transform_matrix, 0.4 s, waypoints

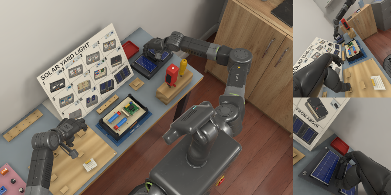R 547 -433 857, 0 0 -100, 100 6 0, 54, tips 14 10 124, 24 79 125, 6 79 125, -10 42 56, -22 42 51. L 434 149 986, 2 -13 -99, -20 97 -13, 64, tips 15 -7 125, 24 -87 126, 7 -87 125, -10 -40 66, -22 -39 60. Base. Camera -116 462 2347, 30 -41 -86, -73 -68 6
right matrix: -0.063 0.998 0.000 0.547 0.998 0.063 0.001 -0.433 0.001 0.000 -1.000 0.857; gripper: 0.054; thumb: 0.014 0.010 0.124; index: 0.024 0.079 0.125; middle: 0.006 0.079 0.125; ring: -0.010 0.042 0.056; little: -0.022 0.042 0.051
left matrix: -0.979 -0.201 0.025 0.434 -0.203 0.970 -0.132 0.149 0.003 -0.134 -0.991 0.986; gripper: 0.064; thumb: 0.015 -0.007 0.125; index: 0.024 -0.087 0.126; middle: 0.007 -0.087 0.125; ring: -0.010 -0.040 0.066; little: -0.022 -0.039 0.060
base: 0.000 0.000 0.000

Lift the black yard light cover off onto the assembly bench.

right matrix: -0.063 0.998 -0.001 0.547 0.998 0.063 0.001 -0.433 0.002 -0.001 -1.000 0.858; gripper: 0.072; thumb: 0.015 0.006 0.124; index: 0.024 0.092 0.125; middle: 0.006 0.093 0.125; ring: -0.010 0.040 0.061; little: -0.021 0.040 0.056
left matrix: -0.979 -0.202 0.025 0.434 -0.203 0.970 -0.132 0.149 0.002 -0.134 -0.991 0.986; thumb: 0.015 -0.008 0.125; little: -0.021 -0.039 0.059
